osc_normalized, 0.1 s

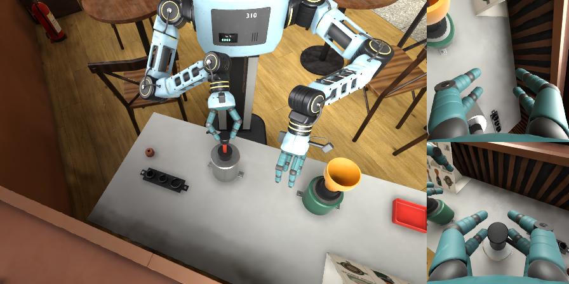R 492 -54 283, 79 9 -61, 12 -99 0, 32, tips 19 -24 131, 19 24 131, -19 25 131, -19 -26 131. L 622 131 272, 56 -11 -82, 70 -46 54, 55, tips 19 36 131, 19 -35 131, -19 -35 131, -19 36 131. Base. Camera 921 -40 960, -51 -6 -86, -3 100 -5

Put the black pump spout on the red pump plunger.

[0.000, -0.004, -0.003, 0.000, 0.000, 0.000, 0.43, 0.000, 0.000, 0.000, 0.000, 0.000, 0.000, 0.000, 0.000, 0.000, 0.000, 0.000, 0.000, 0.000, 0.000, 0.000, 0.000, 0.000, 0.000, 0.01, 0.000, 0.000, 0.000, 0.000, 0.000, 0.000, 0.000, 0.000, 0.000, 0.000, 0.000, 0.000, 0.000, 0.000, 0.000]
